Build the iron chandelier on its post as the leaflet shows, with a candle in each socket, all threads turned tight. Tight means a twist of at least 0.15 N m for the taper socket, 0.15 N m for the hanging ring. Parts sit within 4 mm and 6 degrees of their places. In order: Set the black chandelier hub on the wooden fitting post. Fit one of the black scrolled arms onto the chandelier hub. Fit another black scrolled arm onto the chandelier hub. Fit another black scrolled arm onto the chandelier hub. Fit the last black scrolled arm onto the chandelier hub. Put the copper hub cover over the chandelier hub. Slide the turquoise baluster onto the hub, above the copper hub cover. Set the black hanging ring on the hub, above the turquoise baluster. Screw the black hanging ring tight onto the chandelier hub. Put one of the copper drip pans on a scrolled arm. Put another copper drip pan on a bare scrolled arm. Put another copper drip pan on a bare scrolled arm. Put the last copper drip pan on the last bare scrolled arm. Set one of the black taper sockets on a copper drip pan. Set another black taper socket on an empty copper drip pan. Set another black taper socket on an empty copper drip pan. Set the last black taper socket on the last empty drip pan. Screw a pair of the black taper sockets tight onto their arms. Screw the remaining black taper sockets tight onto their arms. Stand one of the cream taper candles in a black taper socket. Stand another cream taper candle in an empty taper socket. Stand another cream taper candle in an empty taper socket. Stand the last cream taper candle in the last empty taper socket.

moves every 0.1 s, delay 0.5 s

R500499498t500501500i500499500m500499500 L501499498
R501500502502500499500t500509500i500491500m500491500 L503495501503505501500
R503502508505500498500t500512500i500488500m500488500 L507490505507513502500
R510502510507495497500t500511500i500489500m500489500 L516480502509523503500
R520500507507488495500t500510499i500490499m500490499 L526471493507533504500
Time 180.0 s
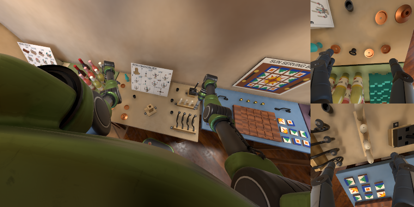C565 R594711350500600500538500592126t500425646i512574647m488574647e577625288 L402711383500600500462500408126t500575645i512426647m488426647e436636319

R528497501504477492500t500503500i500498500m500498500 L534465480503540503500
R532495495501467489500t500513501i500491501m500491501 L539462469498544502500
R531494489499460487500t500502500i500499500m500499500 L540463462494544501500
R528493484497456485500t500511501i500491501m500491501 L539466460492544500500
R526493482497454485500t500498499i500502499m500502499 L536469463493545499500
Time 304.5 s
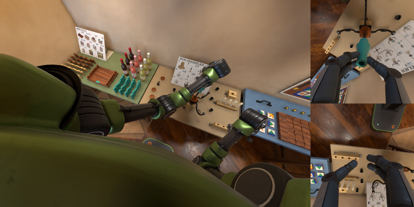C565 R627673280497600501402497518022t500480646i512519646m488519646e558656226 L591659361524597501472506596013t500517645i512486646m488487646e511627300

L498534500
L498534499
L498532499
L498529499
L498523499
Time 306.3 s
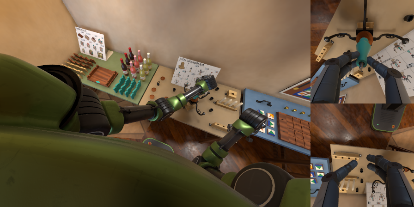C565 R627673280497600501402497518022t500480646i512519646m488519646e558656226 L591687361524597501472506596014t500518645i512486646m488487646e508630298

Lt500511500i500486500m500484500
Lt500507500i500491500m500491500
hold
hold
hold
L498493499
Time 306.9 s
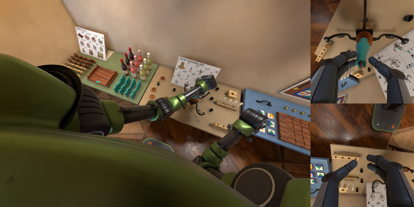C565 R627673280497600501402497518022t500480646i512519646m488519646e559656226 L591687361524597501472506596038t500529645i512474646m488473646e508630298

L498481499
L496470500
L493462501500499500500
L480470504500498500500
L462488509500496501500
L446509512499495501500
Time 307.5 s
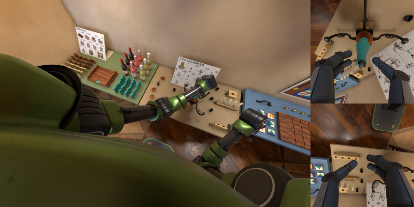C565 R627673280497600501402497518022t500480646i512519646m488519646e559656226 L591685361524597501472506596047t500533645i512468646m488468646e508630298

L438523515499494502500
L436531515499494502500
L436536515500494502500
L437538514500494502500
L438539514500493502500
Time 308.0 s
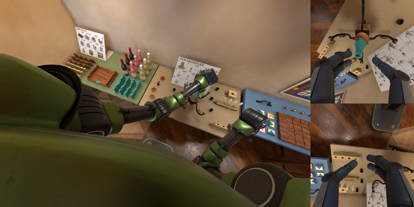C565 R627673280497600501402496518022t500480646i512519646m488519646e558656227 L581677364523597502468505595047t500533645i512468646m488468646e502635298

L438539514499493502500
L438539515499493502500
L437538515499493502500
L437538515500493502500
L437538515500493501500
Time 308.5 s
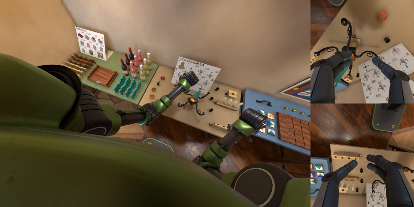C565 R627673280497600501402497518022t500480646i512519646m488519646e559656226 L556691370521598503460505592047t500533645i512468646m488468646e487644295

L437538514500494501500
L437537514500494502500
L437536514500494502500
L437536515500494502500
L436536515500494501500
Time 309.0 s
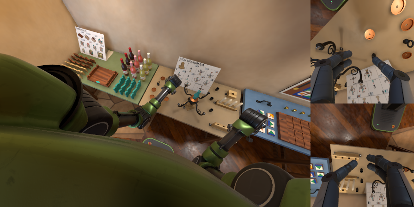C565 R627673280497600501402497518022t500480646i512519646m488519646e559656226 L531707377518598504451506587047t500533645i512468646m488468646e475649292

L436535515500495501500
L437533515500496501500
L443530514500497501500
L451525511500497501500
L465518508
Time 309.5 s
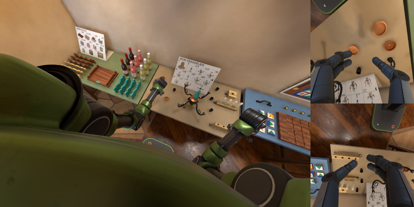C565 R627673280497600501402497518022t500480646i512519646m488519646e559656226 L505723383516599504444505583047t500533645i512468646m488468646e467651291

L479510504
hold
hold
hold
hold
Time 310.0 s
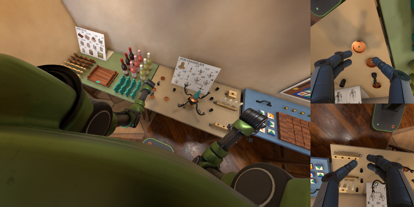C565 R628673280497600501402497518022t500480646i512519646m488519646e559656226 L483735389515599504440506580047t500533645i512468646m488468646e462651294

hold
L500499499
L501499499
hold
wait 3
B506499500
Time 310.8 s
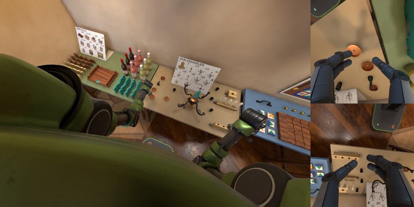C565 R628673280497600501402497518022t500480646i512519646m488519646e559656226 L481736389515599505440505580047t500533645i512468646m488468646e462651294

B516496500
L501501501 B527493500
B536491500
B544490500
B548489500
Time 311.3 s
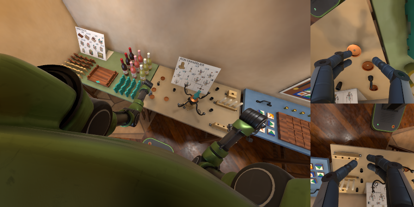C565 R628673280497600501402497518022t500480646i512519646m488519646e560656227 L481736390515599505440505580047t500533645i512468646m488468646e462651295

B550488500
B549488500
B545490500
B539491500
B530493500
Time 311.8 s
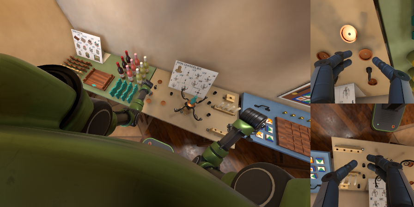C565 R628673280497600501402497518022t500480646i512519646m488519646e559656227 L481736390515599505440505580047t500533645i512468646m488468646e462651295

B520495500
B510498500
hold
hold
hold
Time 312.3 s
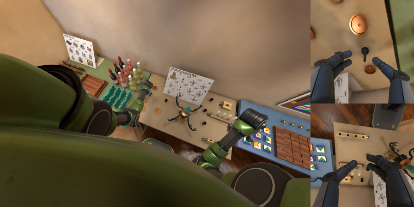C565 R627673279497600501402497518022t500480646i512519646m488519646e558656225 L481736388514599504440505580047t500533645i512468646m488468646e461651292

hold
hold
hold
L500499500
hold
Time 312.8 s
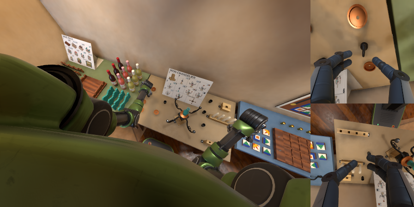C565 R628673280497600501402497518022t500480646i512519646m488519646e560656227 L481736390515599505440505580047t500533645i512468646m488468646e462651295

hold
hold
hold
hold
hold
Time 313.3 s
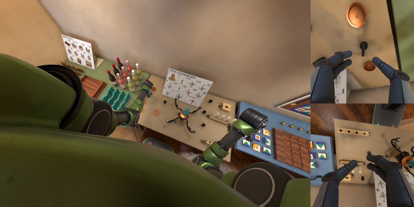C565 R627673280497600501402497518022t500480646i512519646m488519646e559656226 L481736389514599504440505580047t500533645i512468646m488468646e461651294

hold
L500499499
hold
hold
L499509499
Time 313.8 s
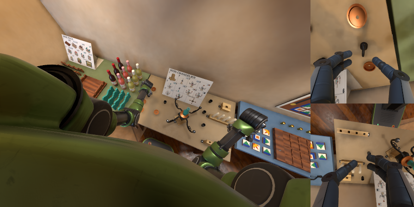C565 R628673280497600501402497518022t500480646i512519646m488519646e559656226 L481736390515599505440505580047t500533645i512468646m488468646e462651294

L498518500
L498525500
L499527500
L499527499
L500527499
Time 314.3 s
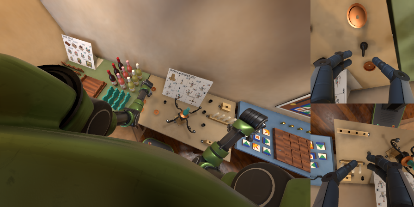C565 R628673280497600501402497518022t500480646i512519646m488519646e559656226 L481736390515599505440505580047t500533645i512468646m488468646e462651295

L500525499
L500522499
L499515499
hold
hold
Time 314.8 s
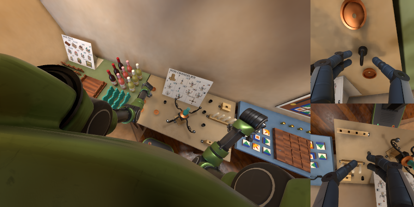C565 R628673280497600501402497518022t500480646i512519646m488519646e559656226 L481748390515599504440505580047t500533645i512468646m488468646e464648301

hold
Lt500501500
hold
hold
Lt500496500i500504500m500504500
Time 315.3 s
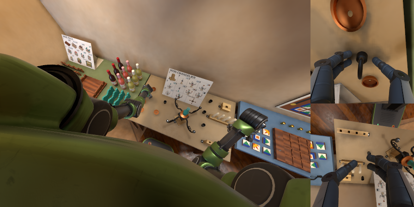C565 R627673280497600501402497518022t500480646i512519646m488519646e559656226 L481754390515599505440505580047t500532645i512468646m488468646e465645307

hold
Lt500496500i500504500m500504500
Lt500496500i500504500m500504500
Lt500496500i500504500m500504500
Lt500496500i500504500m500504500
Lt500496500i500504500m500504500
Lt500496500i500504500m500504500
Lt500496500i500504500m500504500
Lt500496500i500504500m500504500
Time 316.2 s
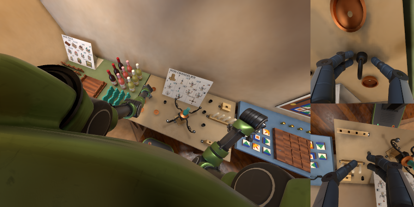C565 R628673280497600501402497518022t500480646i512519646m488519646e559656226 L481754390514599505440505580039t500529645i512473646m488473646e465645307

Lt500496500i500504500m500504500
Lt500496500i500504500m500504500
Lt500496500i500504500m500504500
Lt500496500i500504500m500504500
Lt500499500i500499500m500500501
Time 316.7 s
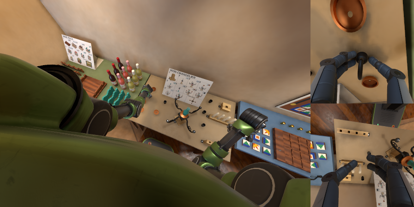C565 R628673280497600501402497518022t500480646i512519646m488519646e559656226 L481754390514599505440505580027t500523645i512479646m488479646e465645307

Lt500492497i500506498m500506498
L500500499t500483493i500512495m500513495
Lt500478489i500518493m500518492
Lt500479490
hold
L500497499
L500487499i500518493
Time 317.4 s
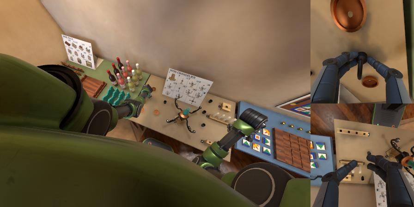C565 R628673280497600501402497518022t500480646i512519646m488519646e559656226 L481754390515599505440505580018t500518645i512483646m488483646e465645307

L503475498m500518493
L513462494500501500500
L525454489500502500500
L538452484
L547454481500503500500
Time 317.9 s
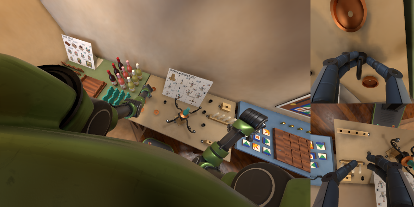C565 R628673280497600501402497518022t500480646i512519646m488519646e559656226 L481753390515599504440505580017t500517644i512483646m488483646e465646306

L552457479500503500500
L555460478500503500500
L556462477499503500500
L557462477499503499500
L557463477499503499500
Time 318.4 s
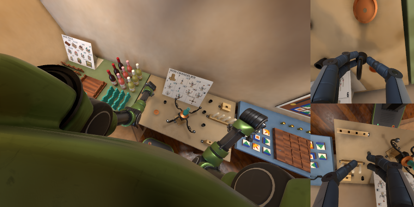C565 R628673280497600501402497518022t500480646i512519646m488519646e559656226 L492736386514599505441505581017t500517644i512483646m488483646e465651293

L557463478500503499500
L557463478500504500500
L557463478
L556463477500503500500t500481492
L556463477500503499500
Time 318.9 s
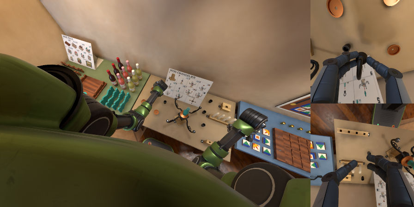C565 R627673280497600501402497518022t500480646i512519646m488519646e559656226 L514720377514599504445505583017t500517644i512483646m488483646e469651288

L556462477499503499500
L556461478499503499500
L555461478499503500500
L555461478500503500500
L554460478500503500500
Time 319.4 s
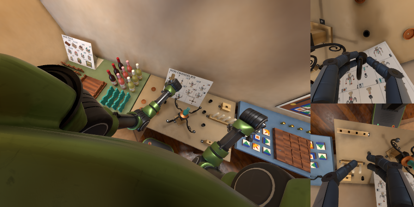C565 R627673280497600501402497518022t500480646i512519646m488519646e559656226 L538706368514599504448504586017t500517644i512483646m488483646e478649289

L554459478
L552460478500502500500
L550461479
L543466482499502499500
L535472486
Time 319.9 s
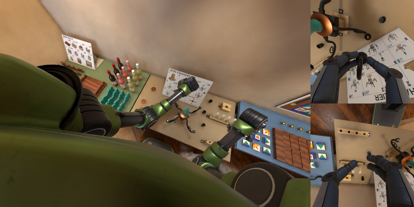C565 R627673280497600501402497518022t500480646i512519646m488519646e559656226 L561690359515599503452504588017t500517644i512483646m488483646e491643292

L521481491
R498499500 L510490495
L502496497500500500500
hold
hold
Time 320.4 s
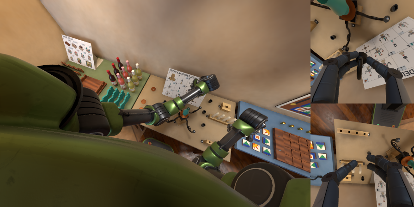C565 R627673280497600501402497518022t500480646i512519646m488519646e558656226 L581676352515599502454505589017t500517644i512483646m488483646e506634294

hold
hold
hold
L497499500
hold
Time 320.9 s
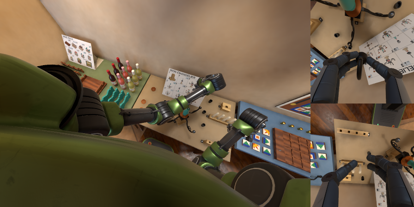C565 R627673280497600501402497518022t500480646i512519646m488519646e559656226 L584673351515599502454505589017t500517644i512483646m488483646e508633294

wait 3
B499500500
B491502500
B477504500
B462506500
B452508500
